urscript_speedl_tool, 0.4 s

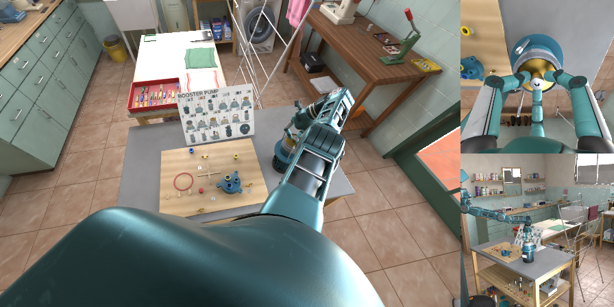R 293 619 482, 0 100 0, 94 0 -33, 28, tips 0 -22 152, 19 11 152, -19 11 152. Base. Head 34 57. Camera 866, 0 84 54, 100 0 0

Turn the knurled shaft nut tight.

speedl(in_tool([0.000, 0.000, -0.001, 0.00, 0.00, 0.00]), a=5)
rq_move(219)
set_thumb([0.000, 0.007, 0.000])
set_index([-0.008, -0.004, 0.002])
set_middle([0.010, -0.006, 0.000])
set_base([0.000, 0.000, 0.000])
set_head([0.00, 0.00])
